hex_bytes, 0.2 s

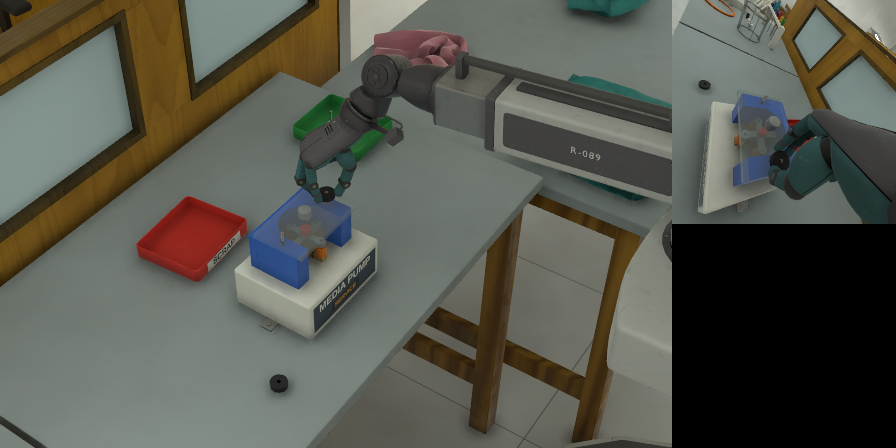R -37 1159 1354, 1 100 1, -97 1 -25, 21, tips 17 29 121, 24 64 123, 6 66 123, -8 28 65, -17 31 57. Base. Camera 1337, -1 67 74, 100 2 0

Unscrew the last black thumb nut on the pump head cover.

7F87F87FF7E37FC25BEF280D8207F28008008008007F27FF80680E7FC800800800800800800
